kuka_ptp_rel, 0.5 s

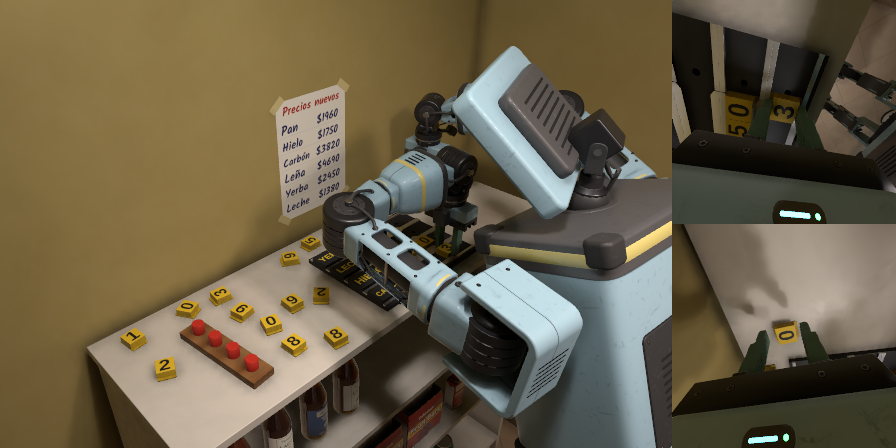R joints 136 14 -125 56 -54 81 110, 635 -169 62, 1 1 -100, -98 -20 -1, 44. L joints 119 10 -86 100 -83 93 9, 410 -31 33, 1 -1 -100, -99 -14 0, 33. Torso joints 443. Base. Camera -335 820 766, 70 -50 -52, -59 -81 -1

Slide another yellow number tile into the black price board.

R: PTP_REL {A1 0.05, A2 0.04, A3 -0.01, A4 0.14, A5 -0.01, A6 -0.04, A7 0.07}
L: PTP_REL {A1 -0.12, A2 1.73, A3 0.13, A4 1.69, A5 0.24, A6 0.20, A7 -0.14}
L: GRIP(43.7)
